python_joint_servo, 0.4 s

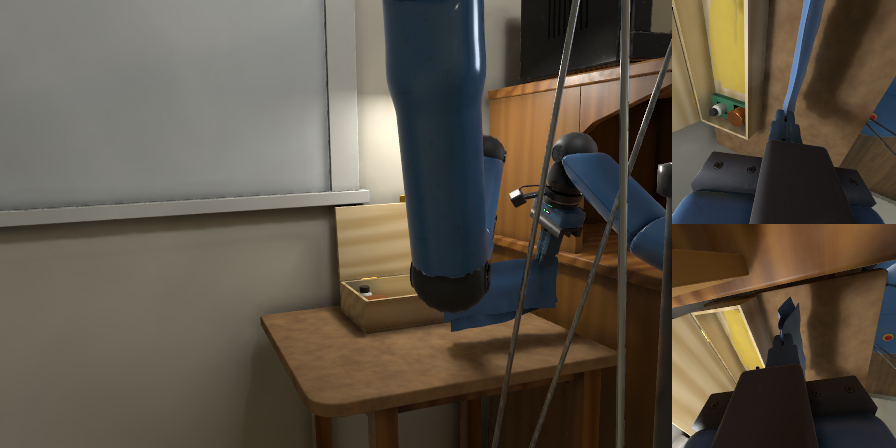R joints 1 -5 130 -1 -105 91, 443 -221 871, 34 -1 -94, -94 3 -34, 2. L joints -40 10 113 -13 -107 -57, 450 -36 871, 34 -1 -94, -94 3 -34, 2. Torso joints 629. Base. Camera -437 484 1107, 95 -29 -14, -30 -95 -3
right.servo_j([0.010, -0.086, 2.272, -0.009, -1.837, 1.592])
right.gripper.move(0.002)
left.servo_j([-0.703, 0.171, 1.968, -0.222, -1.859, -0.994])
left.gripper.move(0.002)
torso.move(0.629)
base.move(0.000, 0.000, 0.000)

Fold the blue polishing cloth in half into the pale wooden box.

right.servo_j([0.010, -0.087, 2.273, -0.010, -1.836, 1.592])
left.servo_j([-0.704, 0.170, 1.969, -0.223, -1.859, -0.994])
left.gripper.move(0.001)
